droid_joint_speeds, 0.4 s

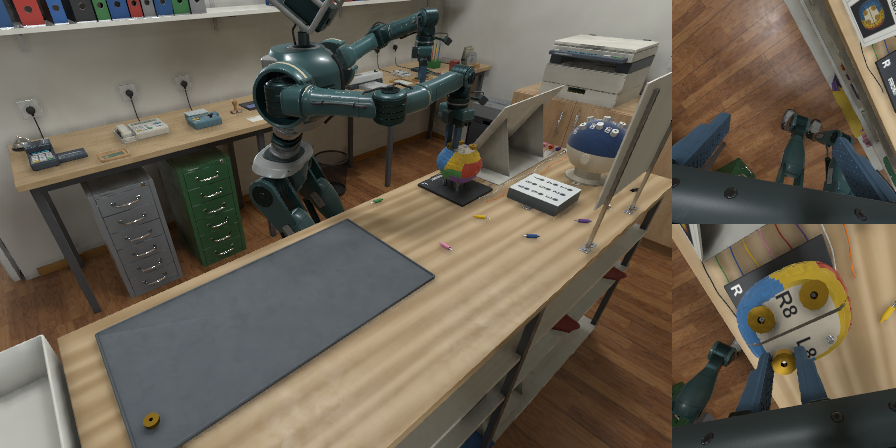R joints 90 6 -84 68 -92 95 17, 523 12 165, 1 0 -100, 70 -71 0, 24. L joints 121 72 -97 114 -72 107 -125, 369 332 284, 0 0 -100, 19 -98 0, 110. Torso joints 367. Base. Camera 545 -1214 642, -27 79 -56, 95 32 -2

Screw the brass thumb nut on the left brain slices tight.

[-0.01, -0.01, 0.01, -0.02, -0.01, 0.02, 2.24, 0.88, 0.00, 0.00, 0.00, 0.00, 0.00, 0.00, 0.00, 0.00, -0.001, 0.000, 0.000, 0.000]
